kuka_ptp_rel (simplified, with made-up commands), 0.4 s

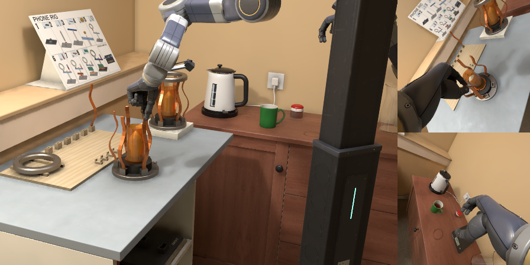R joints 89 46 -57 129 53 -91 9, 403 -337 382, 20 0 -98, 98 0 20, 46, tips 15 16 124, 23 77 125, 6 77 125, -10 41 66, -21 39 59. L joints 30 78 114 111 -43 -103 -141, 219 489 210, 5 2 -100, -99 -12 -5, 0, tips 15 -42 125, 16 -56 125, 7 -44 65, -10 -42 57, -22 -41 52. Torso joints 790. Base. Camera -1107 981 637, 84 -43 -32, -44 -90 4

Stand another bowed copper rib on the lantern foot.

R: PTP_REL {A1 -0.18, A2 0.27, A3 0.21, A4 -0.02, A5 0.18, A6 -0.12, A7 0.21}
R: GRIP(46.4)
L: PTP_REL {A1 0.57, A2 -0.25, A3 1.68, A4 -1.39, A5 0.44, A6 1.73, A7 -0.73}
SET_torso({t1 -1.1})
